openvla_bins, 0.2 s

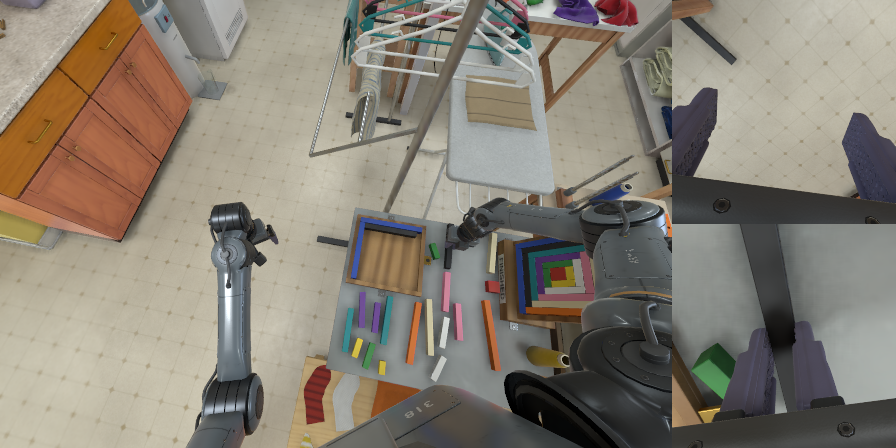R 438 78 988, 0 37 93, 98 20 -8, 18. L -230 65 763, 0 36 93, -91 38 -15, 94. Base. Camera 1864, 0 -36 -93

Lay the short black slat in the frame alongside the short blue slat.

128 125 120 128 128 128 1 128 128 128 128 128 128 255 128 128 128
